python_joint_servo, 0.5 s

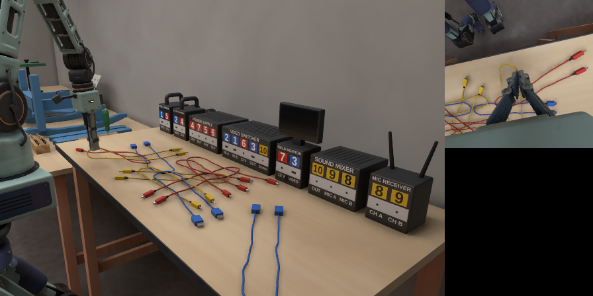R joints -30 17 6 126 -8 35 49, 357 218 69, 7 -1 -100, 10 99 0, 3. Torso joints 315. Base. Camera -172 -876 415, 69 66 -30, 69 -72 0
arm.servo_j([-0.526, 0.293, 0.111, 2.193, -0.146, 0.607, 0.851])
arm.gripper.move(0.003)
torso.move(0.315)
base.move(0.000, 0.000, 0.000)

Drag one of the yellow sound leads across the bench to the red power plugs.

arm.servo_j([-0.475, 0.136, 0.123, 2.016, -0.074, 0.962, 0.738])
arm.gripper.move(0.000)
